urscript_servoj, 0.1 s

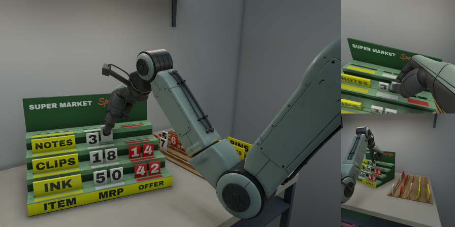R joints -30 21 117 -8 -92 41, 608 314 159, 12 39 -91, 99 -12 7, 0, tips 20 46 148, 22 65 150, 8 54 76, -14 51 68. Torso joints 633. Base. Camera -169 424 416, 90 -35 -27, -36 -93 3
servoj([-0.5285, 0.3696, 2.0442, -0.1412, -1.6050, 0.7146])
rq_move(255)
set_thumb([0.020, 0.046, 0.148])
set_index([0.022, 0.065, 0.150])
set_middle([0.008, 0.054, 0.076])
set_ring([-0.014, 0.051, 0.068])
set_torso([0.633])
set_base([0.000, 0.000, 0.0000])

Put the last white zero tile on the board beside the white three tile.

servoj([-0.5097, 0.4030, 2.0177, -0.0958, -1.6646, 0.6924])
set_thumb([0.021, 0.059, 0.143])
set_index([0.024, 0.051, 0.144])
set_base([0.000, 0.000, 0.0004])
